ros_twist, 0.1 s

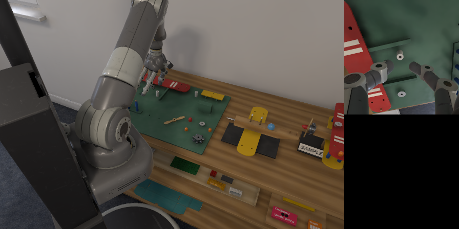R 479 463 850, -6 -1 -100, -96 -27 6, 28, tips 0 -27 176, 30 125 157, 0 25 178, -30 125 157. Base. Camera -50 -518 1636, 40 63 -67, 84 -55 -2

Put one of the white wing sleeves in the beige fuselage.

twist: {linear: {x: -0.001, y: 0.001, z: -0.061}, angular: {x: 0.00, y: 0.00, z: 0.00}}
gripper: {position: 0.028}
thumb: {thumb_x: 0.000, thumb_y: 0.000, thumb_z: 0.000}
index: {index_x: 0.000, index_y: 0.000, index_z: 0.000}
middle: {middle_x: 0.000, middle_y: 0.000, middle_z: 0.000}
ring: {ring_x: 0.000, ring_y: 0.000, ring_z: 0.000}
cmd_vel: {linear: {x: 0.000, y: 0.000}, angular: {z: 0.00}}
